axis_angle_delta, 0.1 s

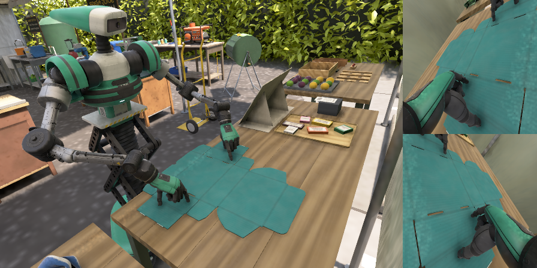R 547 -187 15, 1 -2 -100, 76 65 -1, 59, tips 13 -2 125, 15 101 125, 6 43 74, -10 40 66, -21 39 60. L 540 195 15, 0 1 -100, -77 63 0, 62, tips 9 5 124, 14 -101 125, 6 -43 74, -10 -40 66, -22 -39 60. Base. Camera 1069 -597 618, -58 67 -46, 78 61 -9

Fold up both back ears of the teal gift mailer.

right position: -1.6 -0.8 -1.2; rotation: 0.88 0.26 -0.40 0.5; gripper: 6.1; thumb: 0.5 -0.3 0.0; index: 0.0 -0.5 0.1; middle: 0.0 0.0 0.0; little: 0.0 0.0 0.0
left position: -1.4 -0.7 -1.3; rotation: -0.59 0.53 -0.61 0.7; gripper: 5.9; thumb: 1.1 0.0 0.1; index: 0.2 0.4 0.1; middle: 0.0 0.0 0.0; ring: 0.0 0.0 0.1; little: 0.0 0.0 0.0
base: 0.0 0.0 0.0
